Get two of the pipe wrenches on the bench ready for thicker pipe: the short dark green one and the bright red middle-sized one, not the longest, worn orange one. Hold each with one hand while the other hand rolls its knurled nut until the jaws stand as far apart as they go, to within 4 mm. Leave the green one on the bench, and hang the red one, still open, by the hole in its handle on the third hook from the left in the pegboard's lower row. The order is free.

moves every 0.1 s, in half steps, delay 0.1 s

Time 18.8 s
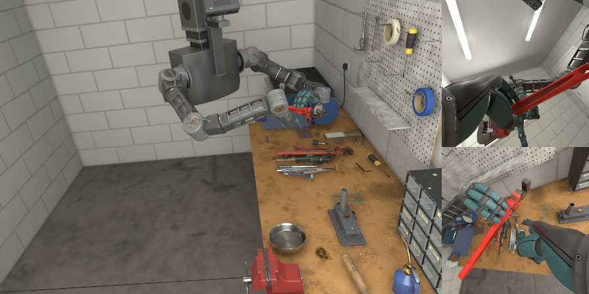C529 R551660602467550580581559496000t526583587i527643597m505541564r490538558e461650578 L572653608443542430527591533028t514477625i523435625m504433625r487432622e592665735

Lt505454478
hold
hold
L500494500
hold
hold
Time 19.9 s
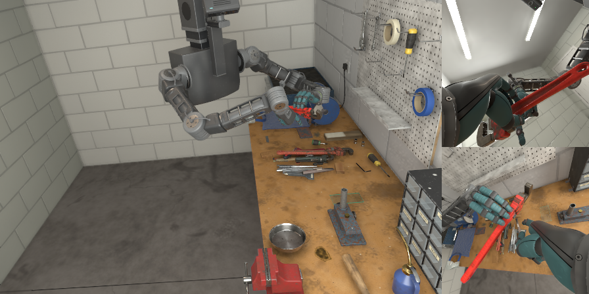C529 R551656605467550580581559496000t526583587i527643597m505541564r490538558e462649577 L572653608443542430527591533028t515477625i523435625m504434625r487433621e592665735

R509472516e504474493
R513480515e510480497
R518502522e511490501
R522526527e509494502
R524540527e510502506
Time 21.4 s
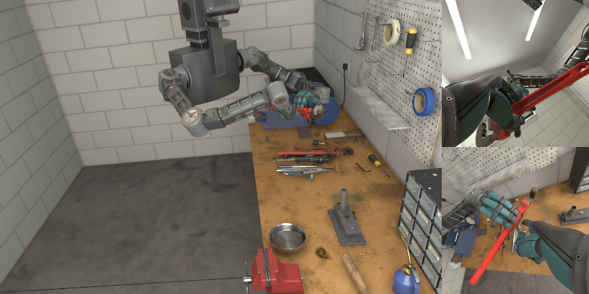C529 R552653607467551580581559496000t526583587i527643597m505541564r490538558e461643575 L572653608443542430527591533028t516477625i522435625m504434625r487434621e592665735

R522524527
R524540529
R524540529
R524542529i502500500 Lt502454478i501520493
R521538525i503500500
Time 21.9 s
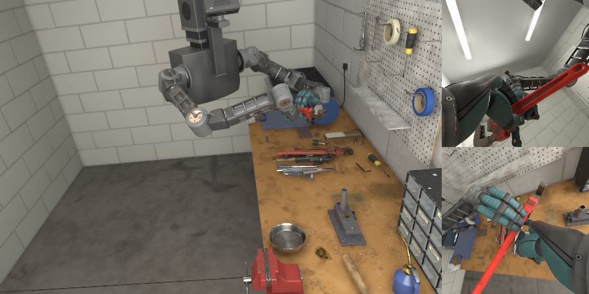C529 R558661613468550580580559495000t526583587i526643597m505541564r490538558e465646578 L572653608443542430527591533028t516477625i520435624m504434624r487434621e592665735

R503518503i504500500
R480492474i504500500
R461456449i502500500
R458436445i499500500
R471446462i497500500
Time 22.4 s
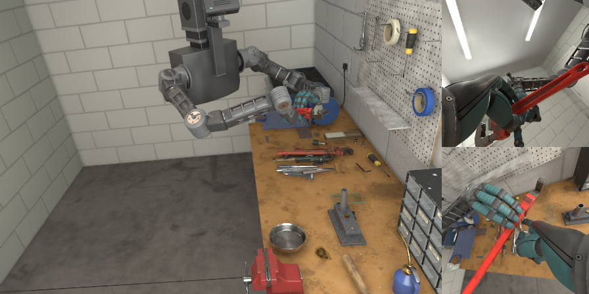C529 R553657608468550580581559496000t526583587i530644597m505541564r490538558e461644575 L572653608443542430527591533028t515477625i521435625m504434624r487433621e592665735

hold
hold
R502500499
hold
R505494503
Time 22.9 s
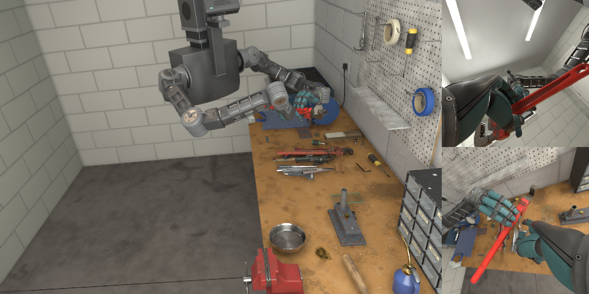C529 R551654606467550580581559496000t526583587i527644597m505541564r490538558e460643574 L572653608443542430527591533028t515477625i521435625m504434624r487433621e592665735

R509488510
R515494517
R521514523
R524534527
R524540529
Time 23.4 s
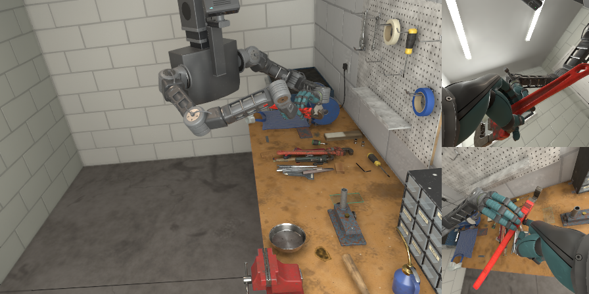C529 R555657611467550580580559496000t526583587i526644597m505541564r490538558e463644576 L572653608443542430527591533028t515477625i521435625m504434624r487434621e592665735

R524540529
R523542529i502499501
R511530516i503499501
R491508490i504499501
R470474460
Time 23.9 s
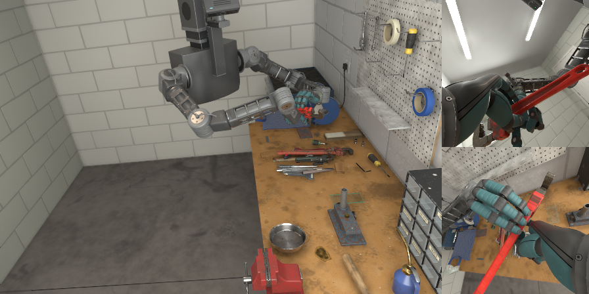C529 R558664614467550580580559496000t526583587i528643597m505541564r490538558e465647578 L572653608443542430527591533028t515477625i521435625m504434624r487433621e592665735

R458442445i501500500
R467432455i498501499
R489450482i497501499
R510484512
R519514524
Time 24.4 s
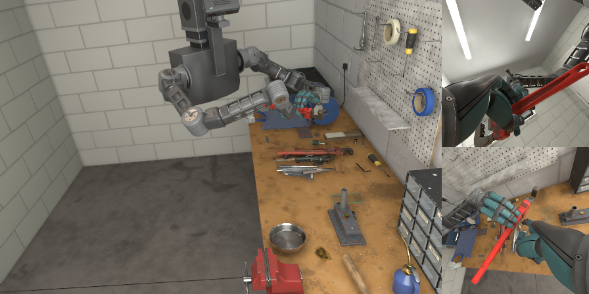C529 R552653607467551580581559496000t526583587i527643597m505541564r490538558e462642575 L572653608443542430527591533028t515477625i521435625m504434624r487433621e592665735

R524534527
R524542529
R525542530i502500500
R525542530
R513528515i504499501 Lt502454478m500508498r501505499
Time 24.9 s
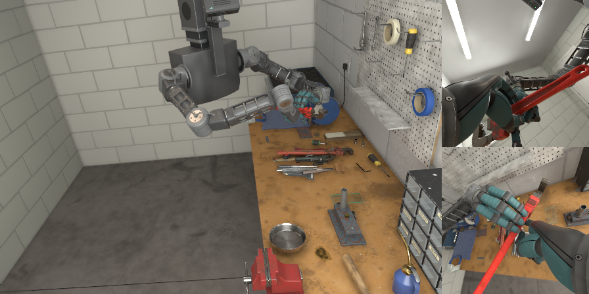C529 R558662614468550580580559495000t526583587i526644596m505541564r490538558e466646578 L572653608443542430527591533028t515477625i521435625m504434624r487434621e592665735

R490506488
R470474460 Lt502453477m500509497
R457442443i500500501
R467434455i498500500 Li499519493r501508498
R489450482
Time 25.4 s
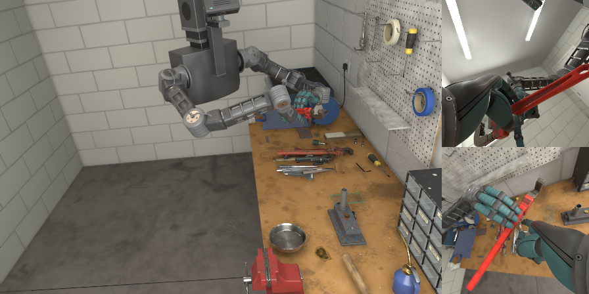C529 R552655606468551580581559495000t526583587i529643598m505541564r490538558e461643575 L572653608443542430527591533028t514477624i521435625m504433625r488432622e592665735

R510484512i498500499
R520514526
R522534527i499501499
R524542529
R524540529i501500501
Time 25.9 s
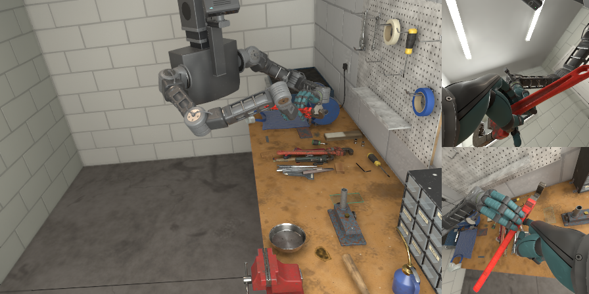C529 R556658611467550580580559496000t526583587i526644596m505541564r490538558e464644577 L572653608443542430527591533028t514477624i521435625m504433625r488433622e592665735

R525540530i502500501
R513528515i504499501
R491508490i504498502 Lt504454478
R469474463i504502497
R458442445i501505493
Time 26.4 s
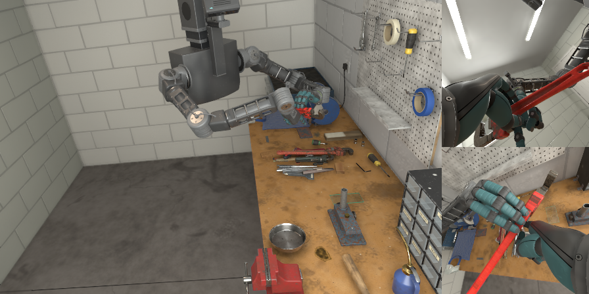C529 R556662612467550580580559496000t526583587i529641600m505541564r490538558e464646577 L572653608443542430527591533028t514477624i521435625m504433625r488433622e592665735

R467434455i499505493
R489450482i497503497
R510484512
R521514523i499501499
R524534527i500498502
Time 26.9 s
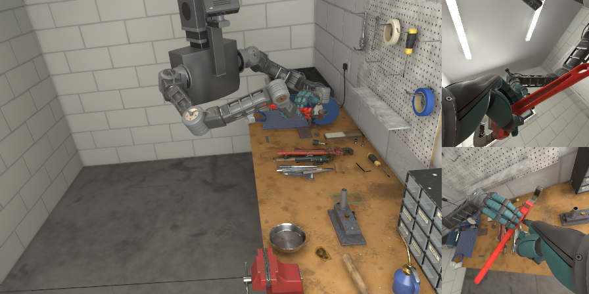C529 R554654608467551580581559496000t526583587i526646594m505541564r490538558e462642575 L572653608443542430527591533028t514477624i521435625m504433625r488433622e592665735

R524542529i501498501
R523542531i502500499
R525540530i502499500
R513528515i503499501
R490508488i503497503 L500496500498502501500
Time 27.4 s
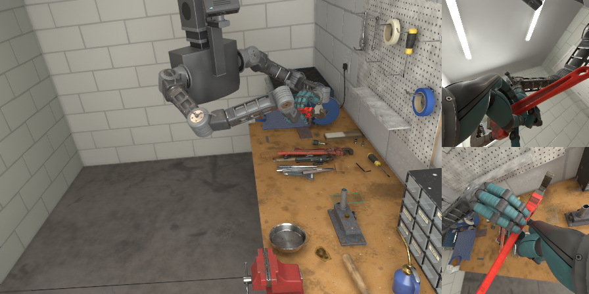C529 R559664615467550580580560496000t526583587i527643596m505541564r490538558e466646579 L572653608443542430527591533028t514477624i521435625m504433625r488433622e592665735

R470474460i502497504 Lt505453477r500507498
R457442443i500498504
R464436452i498501500
R480462472i498502498
Ri498502497
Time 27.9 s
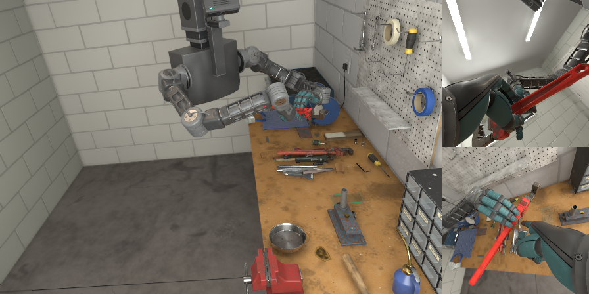C529 R551654606467551580581559496000t526583587i527641600m505541564r490538558e460642574 L572653608442542430527591532028t515477624i521435625m504434625r488433622e592665734

Ri500505494
hold
hold
Ri500500499
R503494503i500499501
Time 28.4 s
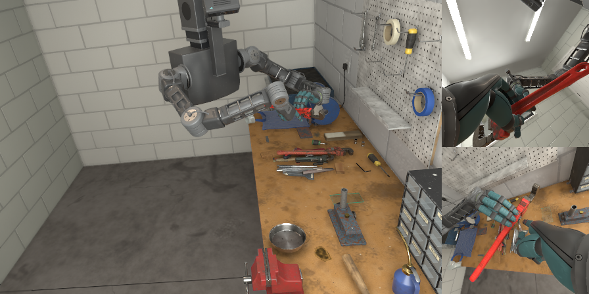C529 R551654606467550580581559496000t526583587i527645595m505541564r490538558e460642574 L572653608442542430527591532028t515477624i521435625m504434625r488433622e592665734

R509486510i500498502
R517492518
R521514525
R524534529
R525542530
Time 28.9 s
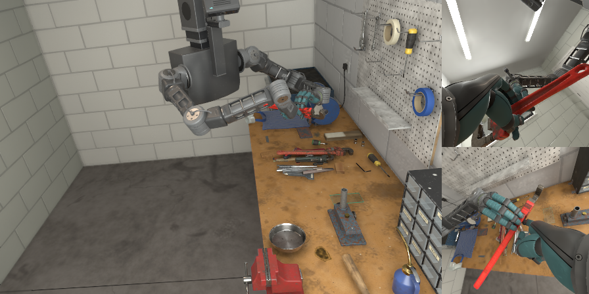C529 R556657611467550580580559495000t526583587i526644597m505541564r490538558e463643576 L572653608442542430527591532028t515477624i521435625m504434625r488433622e592665735

R525542530i502499501
R523540531i503499501
R511528516i504499501
R490508488i504500501
R470474459499498498500i503500500
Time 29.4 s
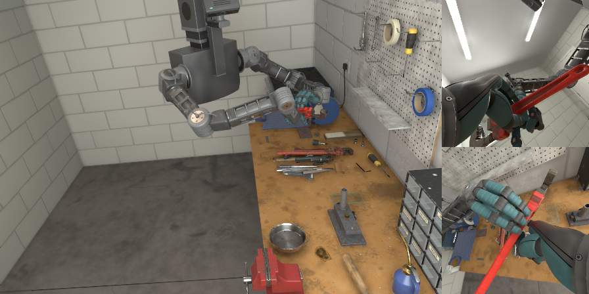C529 R558664614467550580580559496000t526583587i529643597m505541564r490538558e465646578 L572653608442542430527591532028t515476624i521435625m504434625r488433622e592665735

R457442443i500500499e469484477
R467434455i498500499
R489450484i497501499 L502494499
R510482512
R521512525
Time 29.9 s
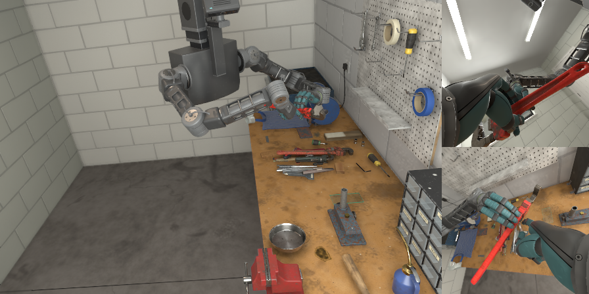C529 R553652607467551580581559496000t526583587i527644596m505541564r490538558e462642575 L572653608442542430527591532028t515477624i521435625m504434625r488433622e592665734

R524534529
R525542530i502499501 Lt503454478
R525542530
R523542531i504498502
R511530516i505499501
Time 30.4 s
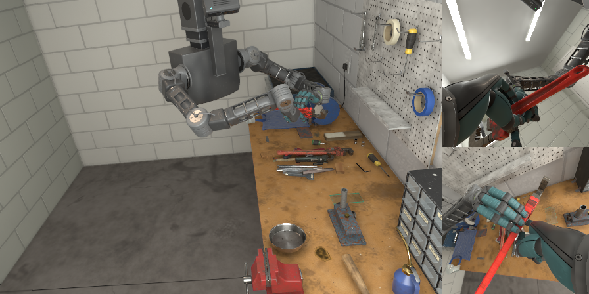C529 R559663615468550580580559495000t526583587i527643598m505541564r490538558e466646578 L572653608443542430527591532028t515477624i520435625m504434625r488434622e592665735

R490508488i505500500
R470476460
R458444445i500501499 Lt502453477
R462438452i497501499
R480462472i496500500
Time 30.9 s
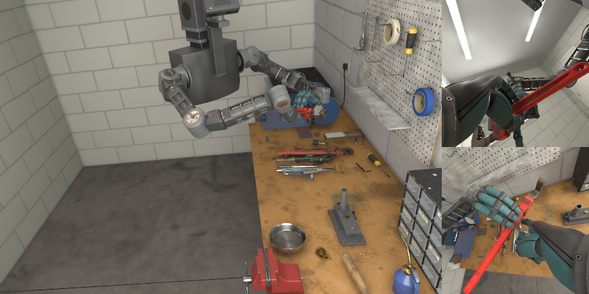C529 R551655606468551580581559496000t526583587i529644597m505541564r490538558e461644575 L572653608442542430527591532028t515477624i520435625m504434625r488433622e592665734

Ri497500500
hold
hold
hold
hold
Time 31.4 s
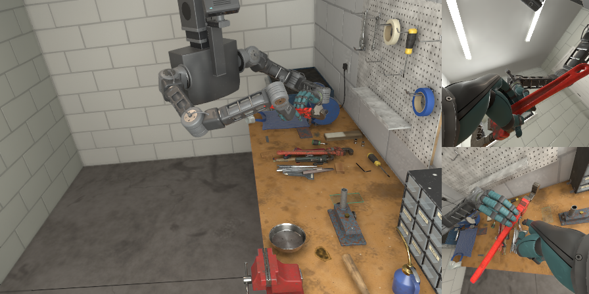C529 R551654606467550580581559496000t526583587i527643597m505541564r490538558e460643574 L572653608442542430527591532028t515477624i520435625m504434625r488433622e592665734

R506490507
R511486516
R519500524
R522524527
R525540530
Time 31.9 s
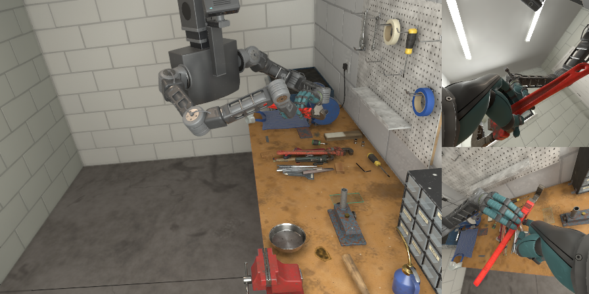C529 R554655609467551580581559496000t526583587i525643597m505541564r490538558e463643576 L572653608442542430527591532028t515477624i520435625m504434625r488433622e592665734

R525542530i503500500
R523542531i504500500
R520536526i505500500
R501518502i505500500
R480494474
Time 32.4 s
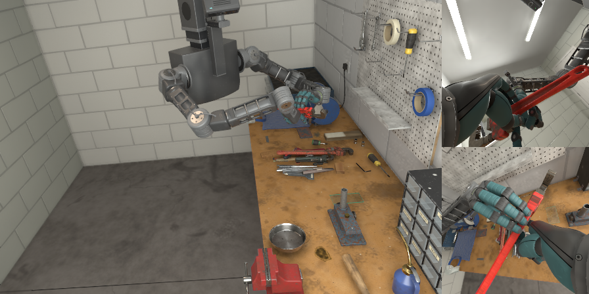C529 R558664615468550580581559495000t526583587i529644596m505541564r490538558e465647579 L572653608443542430527591533028t515477624i520435625m504434625r488433622e592665735

R462460452i501499500
R458434447i497500500
R477438469i496500500
R501464498
R518500522
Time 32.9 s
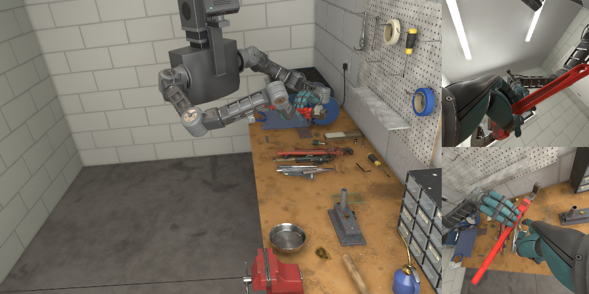C529 R552653608467551580581559496000t526583587i527643597m505541564r490538558e461642575 L572653608442542430527591532028t514477624i520435625m504434625r488433622e592665734

R522524527
R523540529
R524540529i502500500
R524540529i504500500
R521538525i505500500
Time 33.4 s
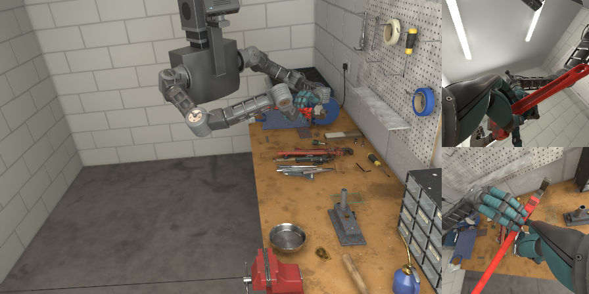C529 R557661613468550580581559495000t526583587i526644597m505541564r490538558e465646578 L572653608443542430527591532028t515477624i520435625m504434625r488433622e592665735

R501520504i505500500
R481494476
R461458451i500499501
R458436445i497500501
R470446460
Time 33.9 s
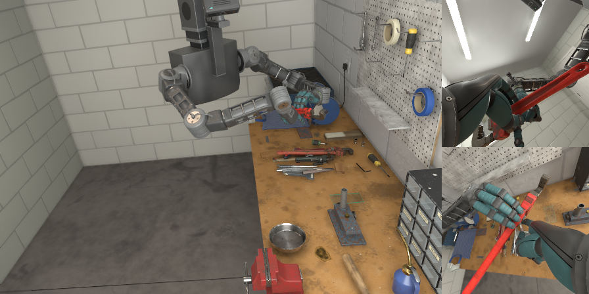C529 R552657608468551580581559496000t526583587i529643597m505541564r490538558e461644575 L572653608442542430527591532028t514476624i520435625m504434625r488433622e592665734

Ri498500500
hold
hold
hold
hold
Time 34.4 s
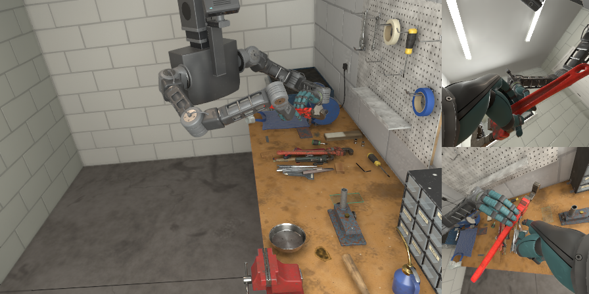C529 R551654606467550580581559496000t526583587i527643597m505541564r490538558e460643574 L572653608442542430527591532028t514476624i520435625m504434625r488433622e592665734

R492506488t496485517i497483515m500497517r500496516
R480512474t489442536i494440528m499520553r499516552
R464524454504502499500t489438533i494441525m499533556r498535558
R458528445506504498500t492451518i497458511
R467524457t497476504i499483501m499524512r499524513 Le486520495
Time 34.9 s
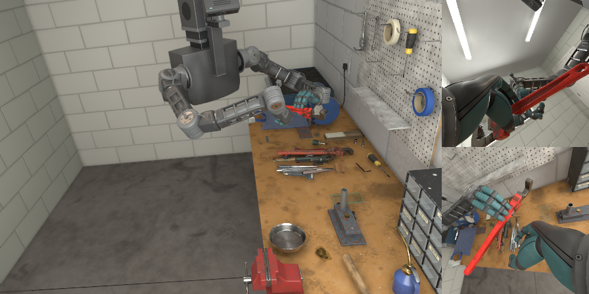C529 R545658598469549581581558496035t516525623i521584626m504567621r488565617e453645572 L572653608442542430527591532028t514476624i520435625m504434625r488433622e592665734

R486508481m500511504r499513504 L500494500e472538489
Rr500508502 Le462550483
Rm500502501 L502492499e461548480
Le458548476
Le455548473
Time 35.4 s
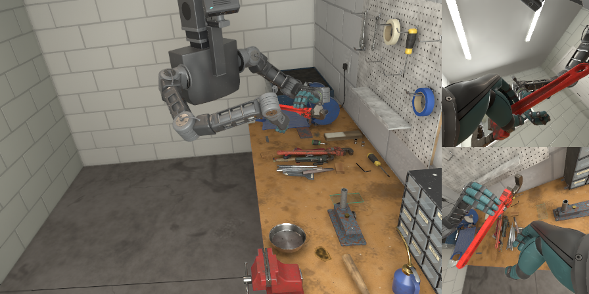C529 R543659596469549582581558496047t515516624i521578625m504578625r488578621e452646572 L572653608442542430527591532028t514476624i520435625m504434625r488433622e583676730

Le452546470
Le451546466
Le448542462
L502492499e447540457
R491506482508504498500 L504492499498496501500t502454477i500518493r500508497e453530465
